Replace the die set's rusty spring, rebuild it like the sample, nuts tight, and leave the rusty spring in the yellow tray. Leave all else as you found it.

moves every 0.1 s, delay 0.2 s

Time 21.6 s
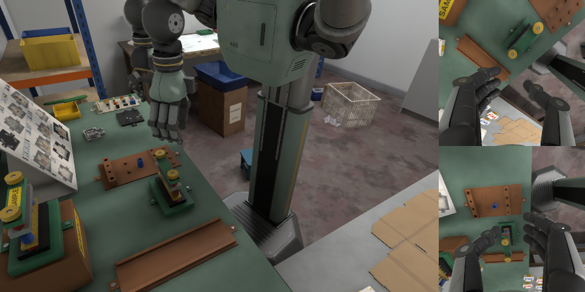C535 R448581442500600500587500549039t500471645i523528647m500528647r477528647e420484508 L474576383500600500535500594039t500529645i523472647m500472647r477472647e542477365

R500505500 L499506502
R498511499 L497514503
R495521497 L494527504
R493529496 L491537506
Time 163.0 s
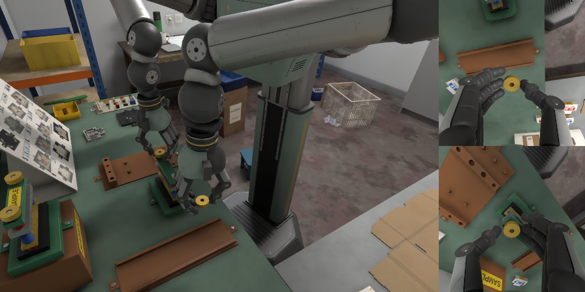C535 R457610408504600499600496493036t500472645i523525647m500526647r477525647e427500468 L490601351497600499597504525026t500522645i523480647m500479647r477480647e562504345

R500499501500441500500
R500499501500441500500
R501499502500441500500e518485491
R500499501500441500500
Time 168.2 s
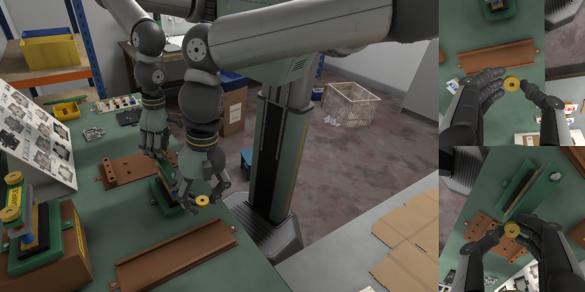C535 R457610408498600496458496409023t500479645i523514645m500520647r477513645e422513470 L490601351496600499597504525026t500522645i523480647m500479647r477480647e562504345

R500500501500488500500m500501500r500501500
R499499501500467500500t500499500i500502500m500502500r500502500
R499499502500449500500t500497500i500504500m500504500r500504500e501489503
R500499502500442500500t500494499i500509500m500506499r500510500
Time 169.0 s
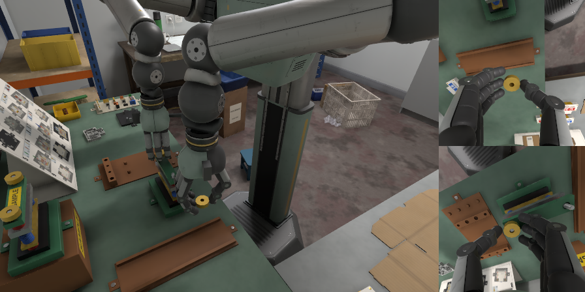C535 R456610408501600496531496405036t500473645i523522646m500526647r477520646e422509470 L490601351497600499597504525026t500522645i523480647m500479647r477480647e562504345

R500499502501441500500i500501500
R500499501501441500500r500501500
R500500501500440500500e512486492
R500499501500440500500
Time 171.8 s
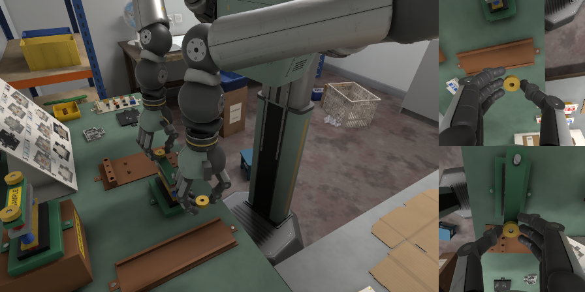C535 R457610408497600498422496437027t500475645i523518646m500520647r477517646e448480461 L490601351497600499597504525026t500522645i523480647m500479647r477480647e562504345

R499499500499534500500t500523489i500495498m500483494r500495498e477519504
R498499500500551500500t500523489i500497499m500481493e468528505
R497499500500559500500t500524489i500496499m500477492r500496499
R497498500500560501500t500525488i500496499m500476492r500496499
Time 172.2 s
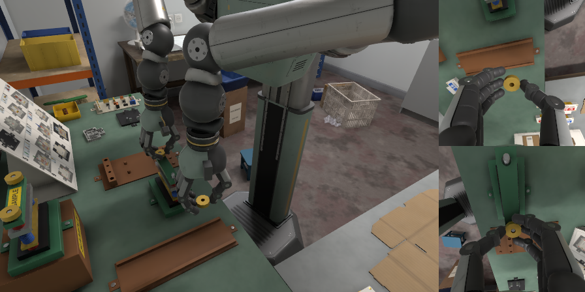C535 R457610408496600498409496460023t500482643i523509642m500522647r477508643e444484461 L490601351496600499597504525026t500522645i523480647m500479647r477480647e562504345

R497498501499561501500t500523490i500498500m500477493r500498500
R497499502499561500500t500521491i500500501m500478493r500500501
R497499503500560500500t500517493i500502501m500480494r500503501
R497499503500561500500t500514494i500504501m500483495r500504501e489516502
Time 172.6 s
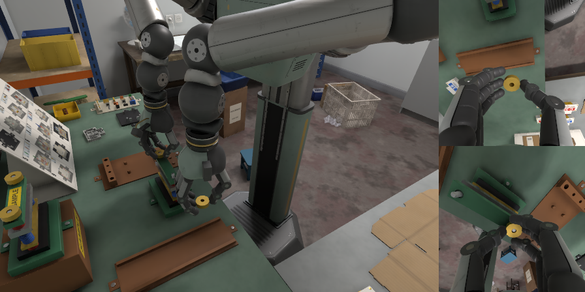C535 R457610407496600502411496545023t500483643i523505642m500523647r477504641e436493462 L490601351496600499597504525026t500522645i523480647m500479647r477480647e562504345

R498499504500560500500t500511496i500505502m500485496r500505502
R499499504500561500500t500509497i500505502m500486496r500505502
R500500504499560500500m500484496
R500500504499560500500i500503501m500485496e489516506
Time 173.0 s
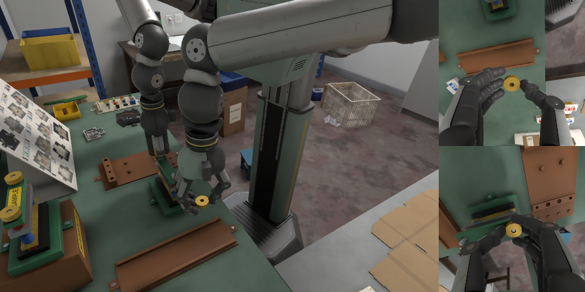C535 R457610407499600504480496598024t500482644i523508643m500523647r477507643e431499463 L490601351497600499597504525026t500522645i523480647m500479647r477480647e562504345

R501500503500559500500t500510496e492511505
R501500503500560500500m500487496r500501500
R501500503500561500500e491514506
R501500502500560500500
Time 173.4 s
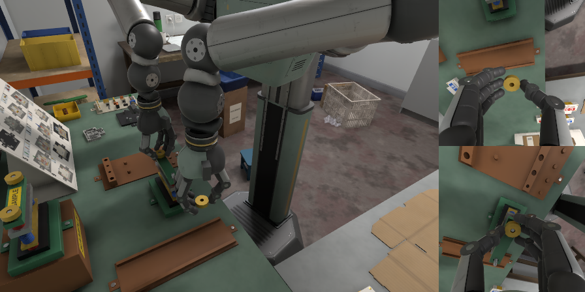C535 R456610408503600503563496578024t500480645i523512645m500521647r477510644e426506466 L490601351497600499597504524026t500522645i523480647m500479647r477480647e562504345

R502500502499559500500t500513496i500499500m500486496r500499500
R502500502499560500500t500514495e493516505
R502500501500558500500i500498499m500485495
R502500501500557500500e499502501
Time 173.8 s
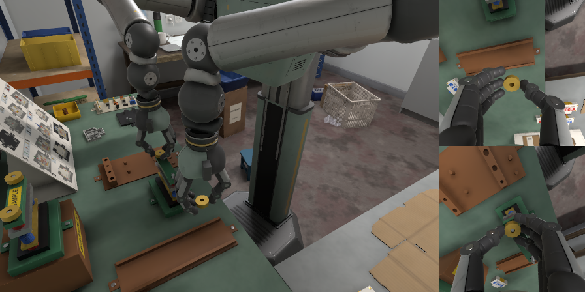C535 R456610408504600500600496499024t500480645i523513645m500521647r477511644e422512470 L490601351496600499597504525026t500522645i523480647m500479647r477480647e562504345

R502500501499558500500t500513496i500500499m500486496e500498501
R501500500499559500500e499501501
R501500500499558500500e500505498
R501500500499557500500t500512496i500501501m500487496r500501500e503497496
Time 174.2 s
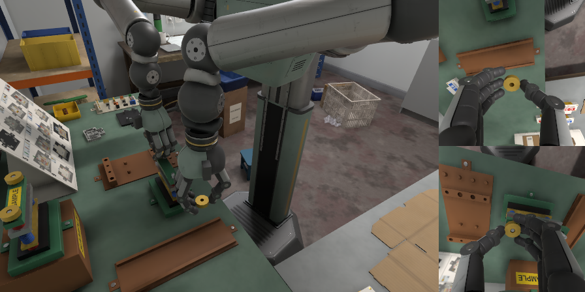C535 R456610408502600497563496422024t500480645i523511644m500521647r477510644e421514471 L490601351497600499597504525026t500522645i523480647m500479647r477480647e562504345

R500500500500558500500
R500500500500556500500t500509497m500489497e502506495
R500500500499541500500t500503499m500496499e503500496
R499500500499523501500t500499500i500499499m500501500e505491496
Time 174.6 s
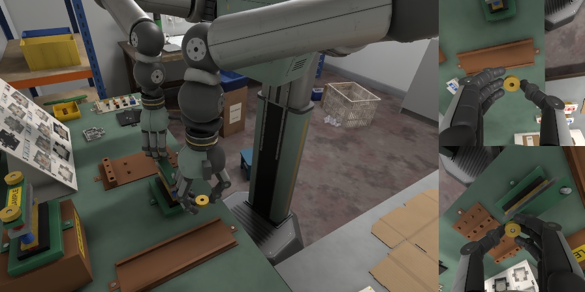C535 R457610408499600496481496402024t500480645i523512644m500521647r477511644e421514470 L490601351496600499597504525026t500522645i523480647m500479647r477480647e562504345

R499500500500506500500i500500499
R499499501500491500500i500501499m500501500r500501500
R499499501500470500500t500500499i500502500m500501500
R499500501500452500500t500498500i500504500m500503500r500503500e502491501
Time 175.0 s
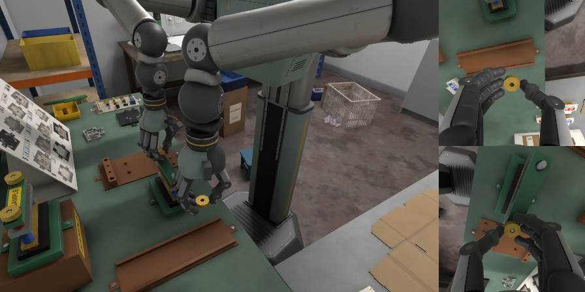C535 R457610408498600497445496417027t500478645i523512644m500523647r477511644e422512469 L490601351496600499597504525026t500522645i523480647m500479647r477480647e562504345

R500499501500443500500t500494500i500508501m500506500r500509501
R500499502500441500500t500494500i500509502m500503500r500511502
R500499502500442500500t500494499i500509502m500501499r500510501
R500499501500443500500t500499500i500506502m500499499r500507501
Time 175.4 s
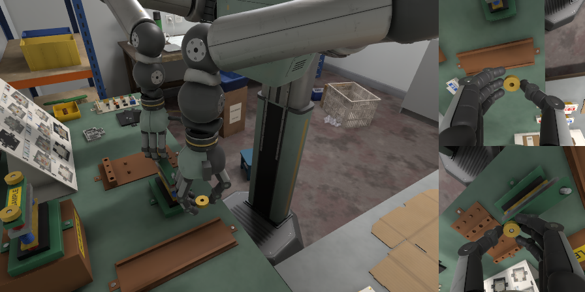C535 R456610408500600496504496400032t500475645i523516644m500525648r477514645e423509470 L490601351497600499597503525026t500522645i523480647m500479647r477480647e562504345

R500499501500442500500t500501500i500504501
R500499501501441500500e508487495
R500499501501441500500
R500499501500442500500e512486492
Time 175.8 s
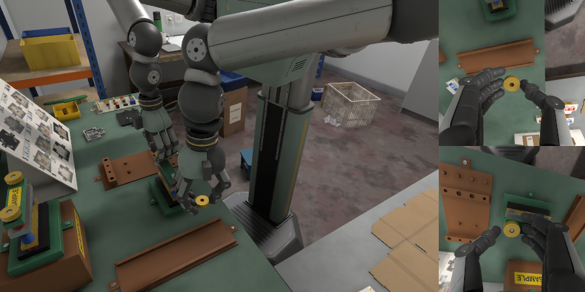C535 R456610408503600497579496439037t500472645i523524646m500526647r477524646e424505470 L490601351497600499597504525026t500522645i523480647m500479647r477480647e562504345

R500499501500441500500
R500499501500441500500
R501499501500441500500e516485490
R501499501500441500500
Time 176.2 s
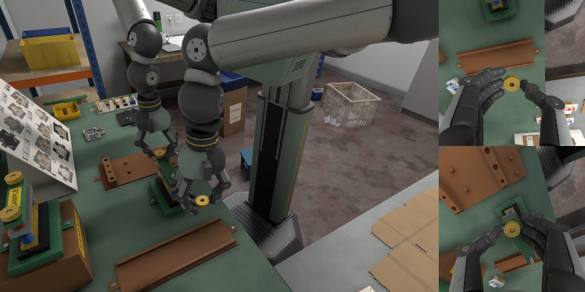C535 R456610408504600501597496524035t500473645i523525646m500526647r477525646e429498467 L490601351497600499597504525026t500522645i523480647m500479647r477480647e562504345

R501499501500441500500
R500499501500441500500e519486491
R500499502500441500500
R500499502500441500500e508496495
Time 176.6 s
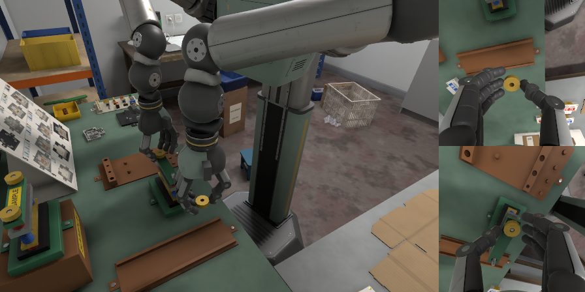C535 R457610408502600504542496591035t500473645i523525646m500526647r477525646e436492463 L490601351496600499597504525026t500522645i523480647m500479647r477480647e562504345

R501499501501442500500e501502497
R500499501501441500500e500502498
R500499501500441500500
R500499502500441500500
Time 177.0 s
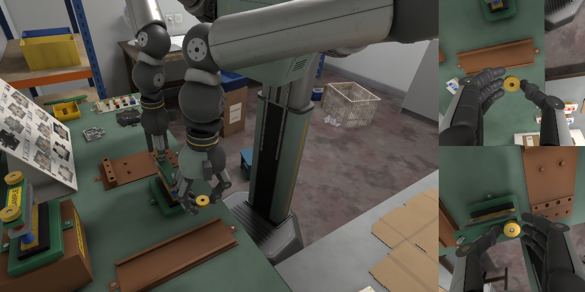C535 R457610408498600504456495590035t500473645i523525646m500526647r477525646e440488461 L490601351496600499597504525026t500522645i523480647m500479647r477480647e562504345

R501499502500441500500
R501499502500441500500
R500499502500441500500
R499499502500442500500t500501500m500499500e515489498
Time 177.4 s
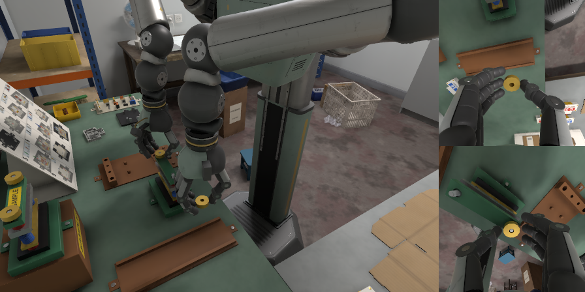C535 R457610408496600501402496522035t500473645i523525646m500526647r477525646e444484460 L490601351497600499597504525026t500522645i523480647m500479647r477480647e562504345

R499499501500457500500t500505500i500496500m500495500r500497500e507495499
R500499501500475500500r500496500e495503501
R500500502500489500500t500505500i500496500m500495500
R500500502t500502500i500496500m500495500r500496500
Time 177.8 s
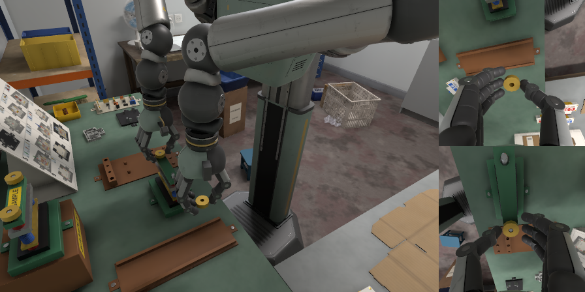C535 R456610408496600498416495445033t500474645i523525646m500525647r477524646e449480460 L490601351497600499597504525026t500522645i523480647m500479647r477480647e562504345

Rt500500499i500496500m500495500r500496500
Ri500496501m500499500
Rt500513496i500496499m500494498r500496499
R500499502500505500500t500528489i500489496m500487495r500489496
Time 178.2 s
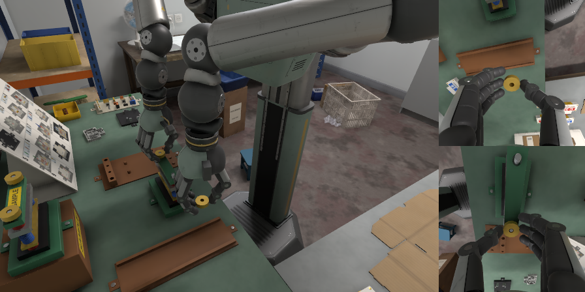C535 R457610408496600497422495437026t500476645i523519646m500520647r477520646e448480460 L490601351497600499597504525026t500522645i523480647m500479647r477480647e562504345

R500499502500512500500t500539478i500482491m500479491r500482492
R499499500500528500500t500535480i500485493m500478491r500486494e483515502
R498499499499545500500t500530484i500491497m500474490r500492497e468528506
R496499499499555500500t500522489i500500501m500477492r500500501
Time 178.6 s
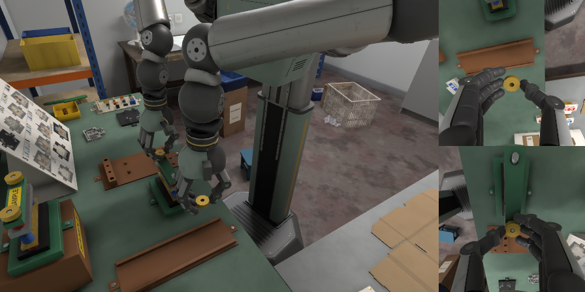C535 R457611408496600498417496444022t500482644i523509643m500522647r477509643e448481460 L490601351496600499597504525026t500522645i523480647m500479647r477480647e562504345

R495499500499557500500t500517493i500505503m500478494r500504503
R495499501500558500500t500513495i500507504m500481495r500506504
R496499502500558500500t500510496i500507503m500483495r500507503
R496499502500558500500t500508497i500506502m500485496r500506502
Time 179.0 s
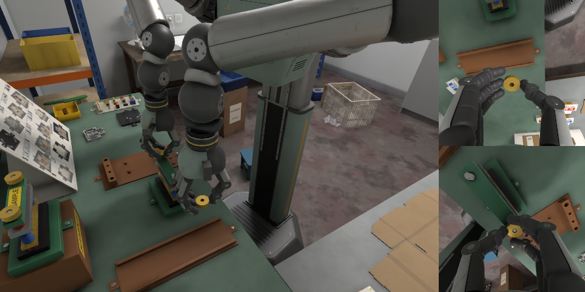C535 R458611408496600500401496515021t500485643i523503641m500524647r477503641e438490462 L490601351496600499597504525026t500522645i523480647m500479647r477480647e562504345

R496500502500558500500t500506499i500506502m500487497r500506502
R497500503500559500500t500506498
R496500502500558501500t500509497i500502501m500484495
R497500502500557501500i500501500m500487495e491515503
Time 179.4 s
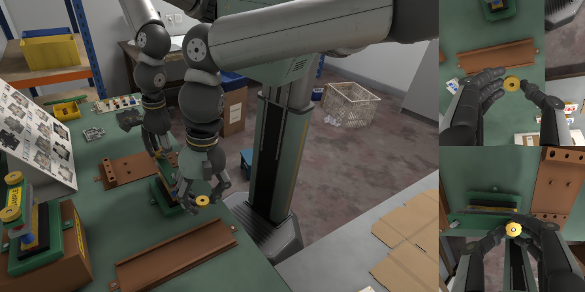C535 R457610408499600504446496584024t500481644i523510644m500523648r477511644e432498463 L490601351496600499597504525026t500522645i523480647m500479647r477480647e562504345

R499500502500557500500t500509497i500501500m500489496
R500500503500557500500t500509497m500490497r500501500
R499500503500558500500t500511496m500486496r500500499e493510504
R500499503500557500500t500512496i500499500
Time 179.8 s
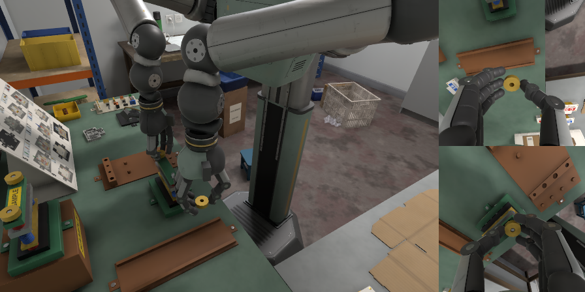C535 R457610407502600504527496596024t500480645i523512645m500522647r477513645e427504465 L490601351497600499597503525026t500522645i523480647m500479647r477480647e562504345

R500499503500556500500r500499500
R500500503500557500500t500514495i500498499m500485495r500499500e492513506
R500500505500557500500t500516494i500498499r500498500
R501499503500556500500t500526487i500492497m500479492r500492497e497504503
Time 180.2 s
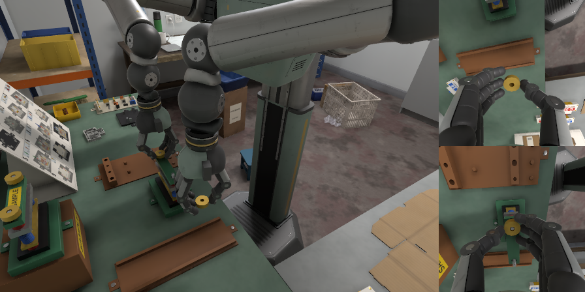C535 R457610407504600501591496542023t500480645i523512645m500520647r477513644e424509468 L490601351496600499597504525026t500522645i523480647m500479647r477480647e562504345

R501500503500557500500t500537478i500486494m500473488r500486494
R502500501500557500500m500471487e497507502
R503500501499557500500t500534480m500468487e500500500
R505500500499554500500t500530483i500498500r500498500e501500498
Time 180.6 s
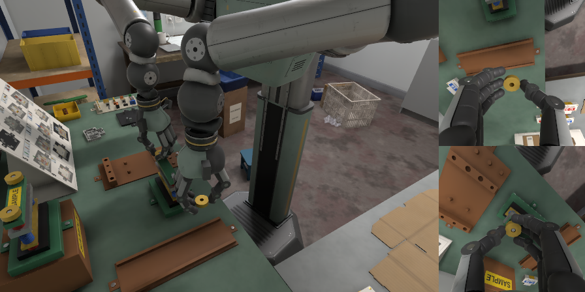C535 R456611408504600499592496460022t500483644i523506642m500523648r477506642e421512470 L490601352497600499597503524026t500522645i523480647m500479647r477480647e562504345

R507500500499550500500t500527485i500504504m500466486r500501501e502502496
R507500499499547500500t500525487i500509506m500472490r500503502e504497495
R504500497500544500500t500521490i500505503m500473491r500503502e504499494
R503500496500538500500t500520491i500503501m500474491r500504502e502505495
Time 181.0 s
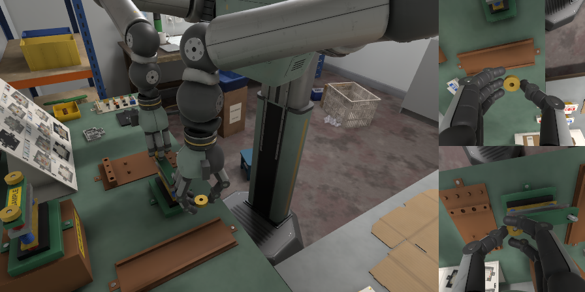C535 R455611409502600496535496406021t500486643i523497639m500524648r477499640e421512471 L490601352497600499597503524026t500522645i523480647m500479647r477480647e562504345

R502500496499532500500t500519491i500501500m500474491e501507496
R502500496499520500500t500519491i500504501m500473490r500503501
R501500495500509500500t500518492i500507503m500471489
Rt500517492i500508504r500502501
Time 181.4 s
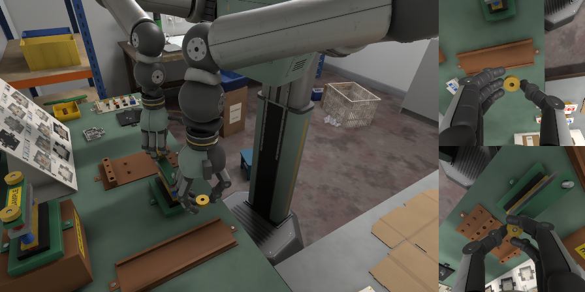C535 R456611409499600496479496402023t500485644i523499640m500525648r477503642e421513470 L490601352497600499597504525026t500522645i523480647m500479647r477480647e562504345

Rt500518492
R501500496499500500500t500516493i500507504m500476491
R501499497t500508498i500502501m500490498
R501497497t500501499i500496497m500501500r500500499
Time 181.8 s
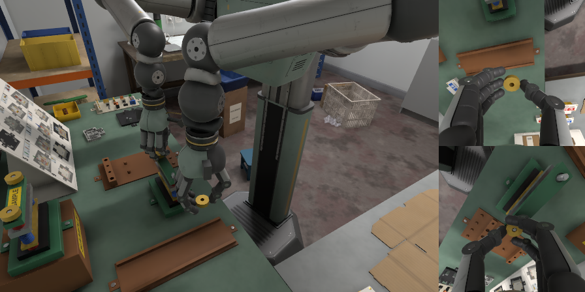C535 R456611409499600497472497404022t500483644i523499640m500523648r477505642e421513470 L490601352497600499597504525026t500522645i523480647m500479647r477480647e562504345

Rt500501500m500502500
R501497498t500501499i500497498m500502500r500501500
Rt500502499i500500499m500502500r500502500
Rt500501499i500502500m500503500r500503501
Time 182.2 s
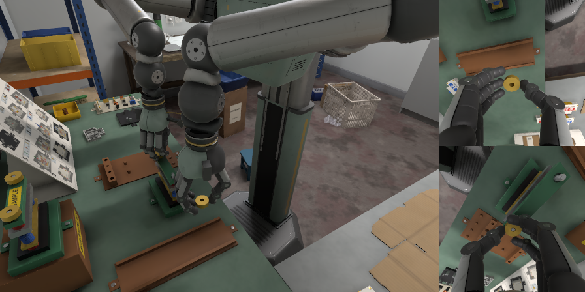C535 R456610409499600497471496404026t500480645i523501640m500524648r477505642e422513470 L490601351497600499597503525026t500522645i523480647m500479647r477480647e562504345

Rt500497499i500510503m500506500r500509502
Rt500500499i500511505m500499500r500508503
R500494500t500498499i500514504m500501499r500510502e503492499
R500487501t500494499i500516504m500503499r500512502e505481501 L500499502
